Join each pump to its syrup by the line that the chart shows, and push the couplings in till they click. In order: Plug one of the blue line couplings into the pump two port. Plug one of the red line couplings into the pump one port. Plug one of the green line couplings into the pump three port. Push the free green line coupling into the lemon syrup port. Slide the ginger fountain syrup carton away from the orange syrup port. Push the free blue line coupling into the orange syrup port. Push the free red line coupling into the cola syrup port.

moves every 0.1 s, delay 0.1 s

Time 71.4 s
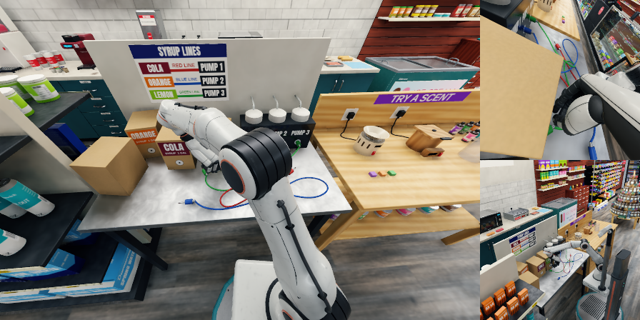C545 R466641377488599512594515469000t521557675i533577677m509574676r486559586l469557578e506550296

R499499476t500497502i501499501m500499501r500498508l501498506
R499498476t499498502i501498501
R499498479t499500502i500497501l500500504
R500499485t500503501i500497500
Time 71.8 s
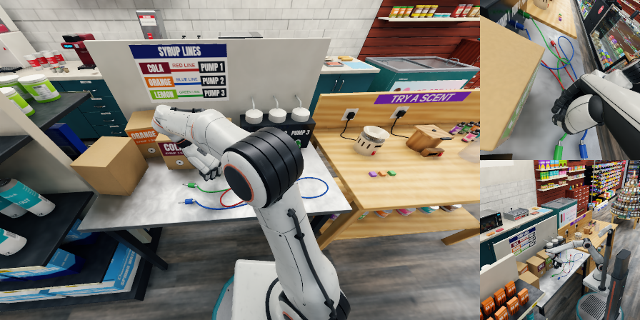C545 R465640367488598513594515469000t521556676i534576678m509573677r486557593l470555583e508546291

Rt501505499i499497499m500498500r500500499
Rt501514495i498493497m500494497r500501496l501500497
R501500500t502519493i498491497m499492496r500500496l501501496
R501499499500500500500t502516494i498492497r500500496l502501496
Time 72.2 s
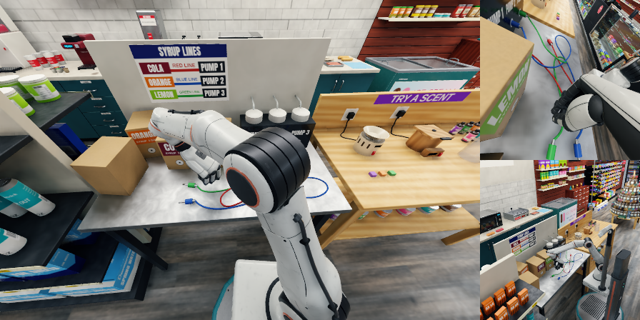C545 R464640364488598513594515469000t521559676i533572678m509572678r486557592l470556584e509545289

R501497499500499500500t501511496i499495498m499495498r500500497l501500498
R499492499500494499500t501504498i499501499m500501499r500500499l501500500
R497486498500487498500t500490500i502514502m500513501r500500503l500500502
R496481497500480498500t500481501i501517502m500516501l500499503
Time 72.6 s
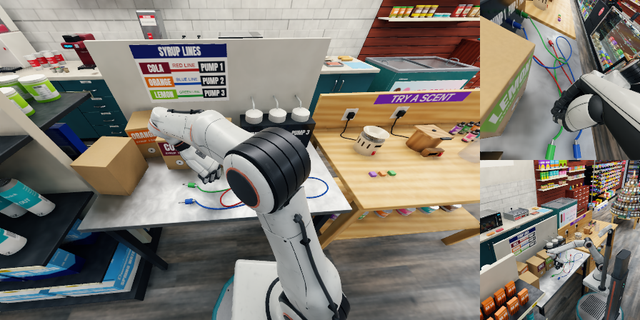C545 R464639364488599512595515473000t521560676i534573678m508572677r486557588l470556580e509545288

R495479497500475497500t499481501i500518500m500518501r500500503
R494483497501472497500i499509499m500510500r500500503l500500503
R493489496502471497500t500497500l500500502
R493492496502470498500
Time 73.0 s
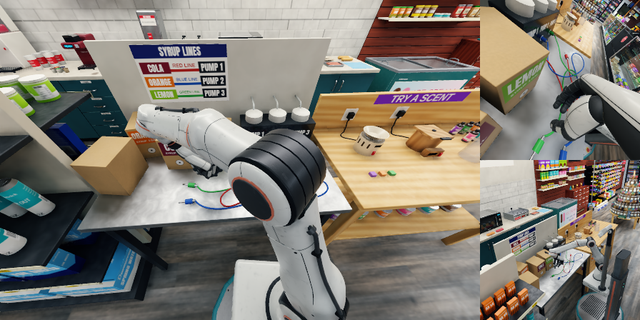C545 R462631363489599507599511509030t521541676i534592678m508592678r486557593l470555583e511542282

R493494496502470498500
R494495496503470498500
R494496496503470499500
R494496496503470500500
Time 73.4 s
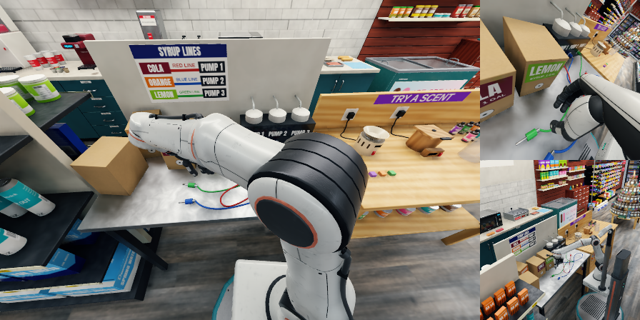C545 R458629361490599504584506553031t521541677i534593678m508593678r486557594l470555585e518537273

R494497496503470500500
R494498495503470501500
R494499496503471501500
R495503496503472501500
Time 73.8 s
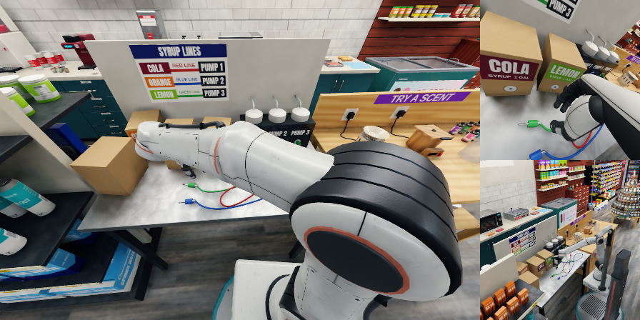C545 R455628359489599502551503586031t521541677i534593678m508593678r486557594l470555585e528534265

R495509497503474502500
R497518498502481502500
R499523498501490502500
R501516499501496502500
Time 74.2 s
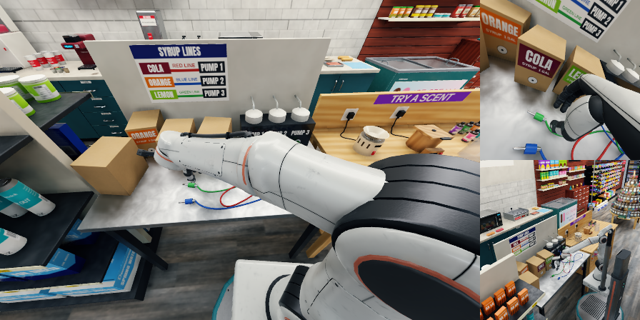C545 R452633358488599501514501599031t521541677i534593678m508593678r486557594l470555585e534533261

R502505500
hold
hold
R494509503500501500500
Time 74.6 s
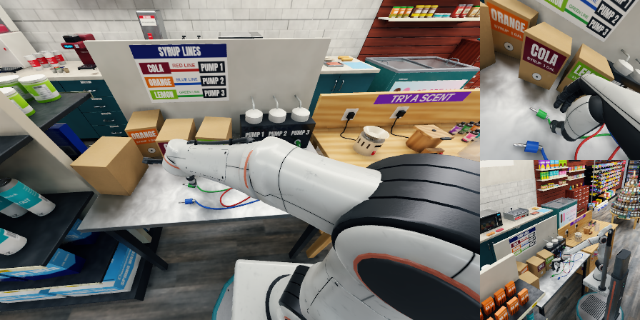C545 R452637358487599501510500599031t521541677i534593678m508593678r486557594l470555585e534533261

R487519506500502500500
R486527506
R490528505
R495524502
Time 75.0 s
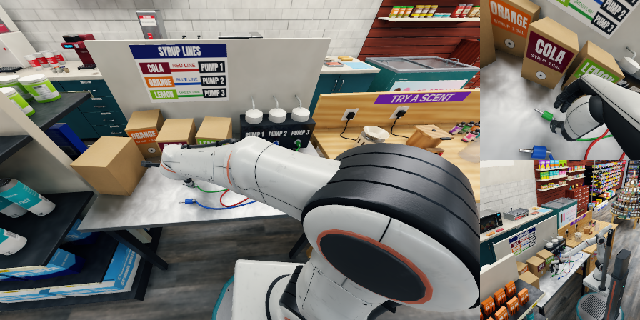C545 R447644360487599501512501599031t521541677i534593678m508593678r486557594l470555585e528534266

R500517500
R501509499
hold
Rm501501501
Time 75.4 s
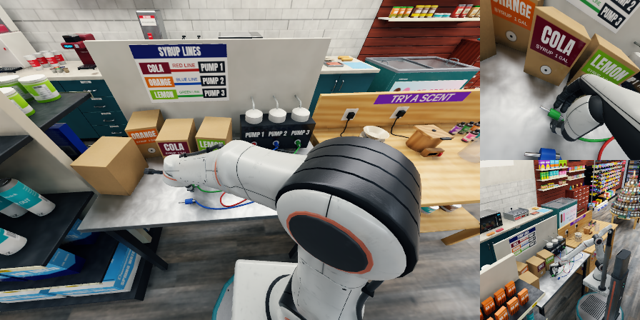C545 R446652360487599501512500599031t521541677i534593678m508592677r486557594l470555585e524535269

hold
R501502499t500504500i500497500m501499501
Rt500505500i500495500m500497501
R501503499t500505500i500494500m500496501
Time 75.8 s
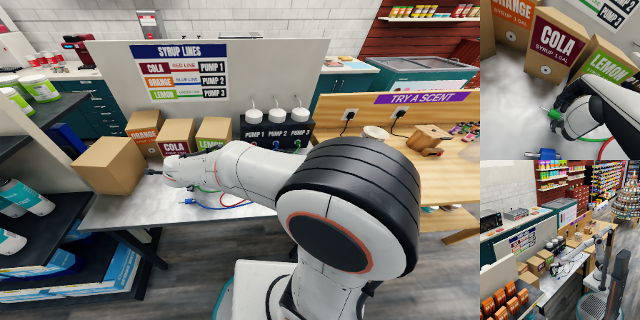C545 R445652361487599502512500599027t521543677i534591678m509591677r486557594l470555585e524535269

Rt500504500i500494500m500496501
R502502498t500504500i500494500m500496501
R502501498t500499500i500499500m500496501
Rm500495500
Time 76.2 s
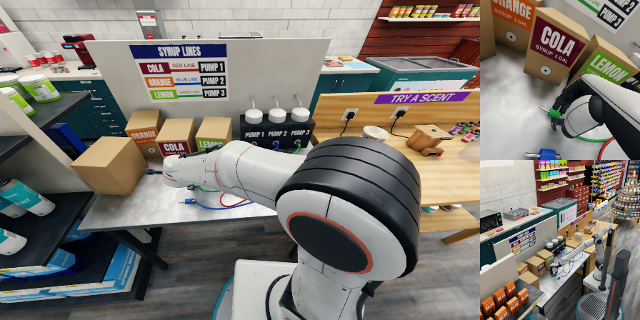C545 R445652361487599502512500599019t521546677i534585679m509587678r486557594l470555585e524535269

R501501498m500494500
Rm500495500
R501500499m500499500
Rt501510497i499494498m499497498r500500498l500500499
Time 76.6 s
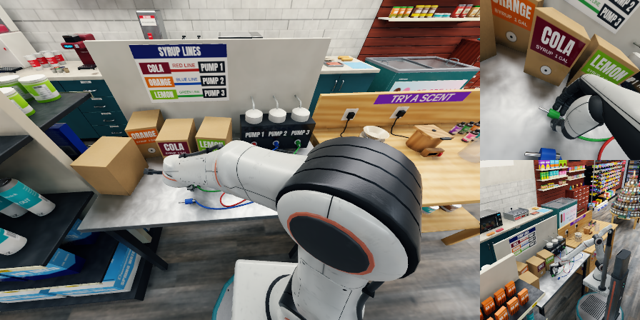C545 R445652360487599502512500599018t521545677i534586678m509582678r486557594l470555585e524535269

Rt502520494i498490496m499493496r500500496l501500496
Rt503526492i498487496m499489495r500500496
Rt503525492r500500496l501501496
Rr500500496l501501496
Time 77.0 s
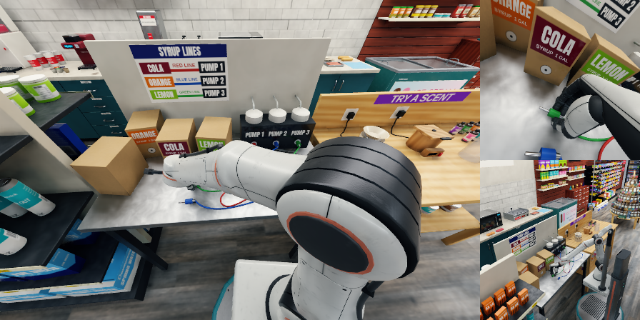C545 R446652360487599501512500599013t521548676i534584678m509581677r486557590l470556581e524535269

R501497500t503525491i498486495r500500496
R502489499500501500500m499489495r500501496l500501497
R502479499500503500500r500501496l500501497
R504471498499510500500
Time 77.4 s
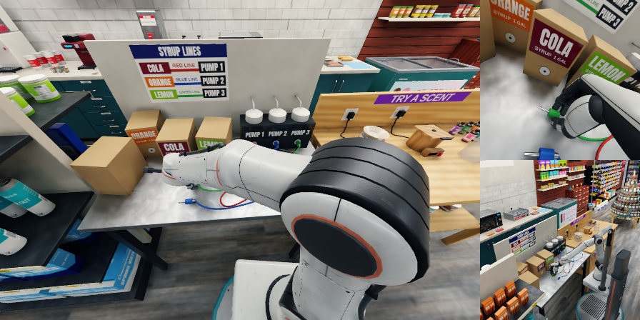C545 R446649360487599501514500599013t521549676i534584678m508581677r486557585l470557576e525535268

R507470497498516501500r499501497l500501497
R509476496497521501500
R510483496497524500500r499502498l500501498
R510490496497525500500
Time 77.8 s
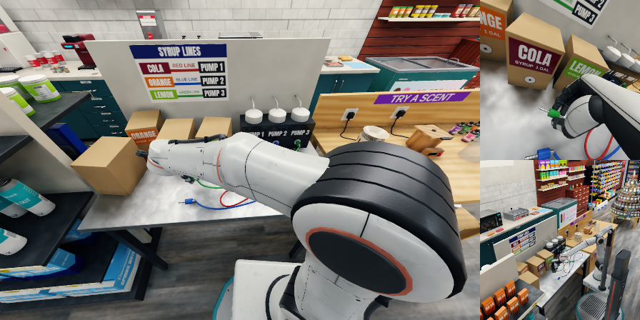C545 R449638359485599503539503592013t521549676i534583678m508581677r486558581l469558573e527534266

R510494496497525501500
R510497496497525501500r500502498l500501499
R510499496497525501500
R510500496498525501500
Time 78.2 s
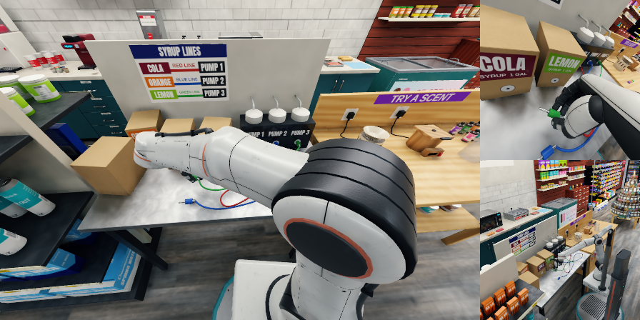C545 R453635358485599505571507570013t520549676i534583678m508581677r486560580l469559572e523535269

R511501495498525501500
R511501495497525501500
R511503496497526502500
R511505498498526502500
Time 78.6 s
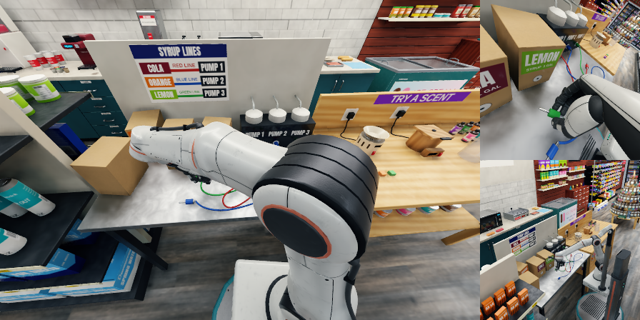C545 R458635356485598509592511538013t520549676i534583678m508581677r486561579l469560572e518537272

R511508499499525502500
R511511502499524503500
R511512506500521503500
R509510513500515502500
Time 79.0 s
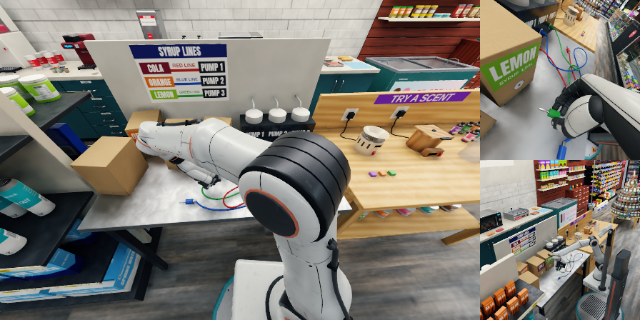C545 R462640357484598514599515502013t520549676i534583678m508581677r486561579l469560572e514539277

R507506517499509501500
R504503512499504500500
hold
hold
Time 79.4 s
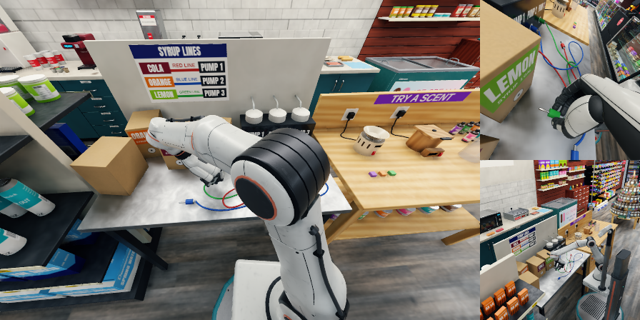C545 R464643362485598515598516490013t520549676i534583678m508581677r486561579l469560572e512542283

hold
R501498507500503501500
R502498516499507501500
R502499524499508501500
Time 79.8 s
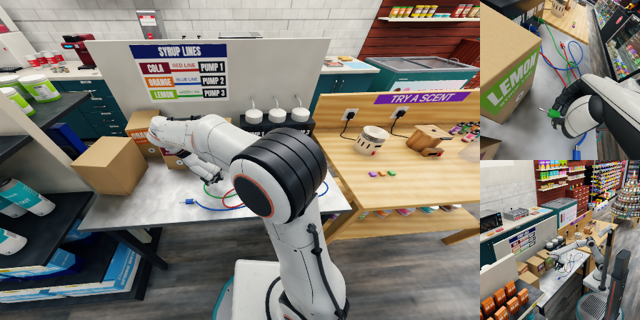C545 R464642365485598516598517487013t520549676i534583678m508581677r486561579l469560572e511542284

R502499527499508500500
R503499523499505500500
R503500517
R502499511
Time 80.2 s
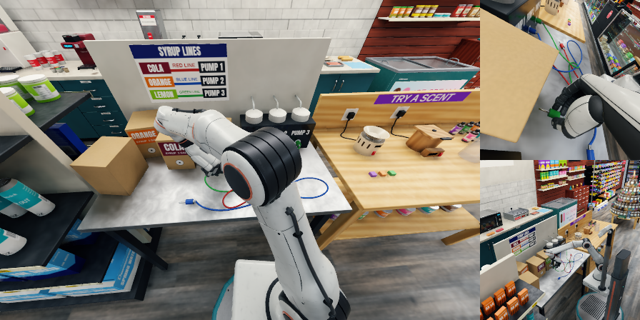C545 R465642375487598515596516478013t520549676i534583678m508581677r486561579l469560572e507548292

R501498506
R501498504
R501498504
R501498505
